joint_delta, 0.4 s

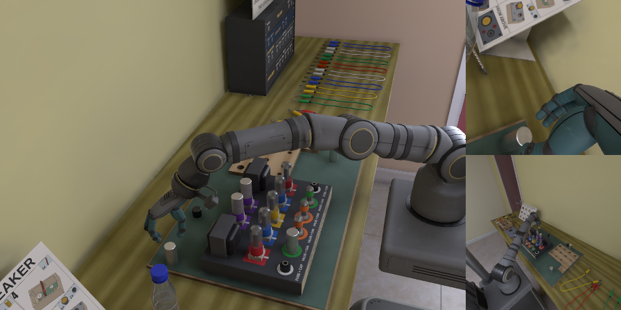R joints -28 64 18 29 -21 53 8, 613 369 94, -1 0 -100, 86 50 -1, 33, tips 12 17 105, 18 62 105, 3 62 105. Torso joints 460. Base. Camera 194 988 781, 32 -77 -55, -94 -35 -5

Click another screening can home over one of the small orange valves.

R498517498490499488500500t500500500i500500500m500501500 B500500500
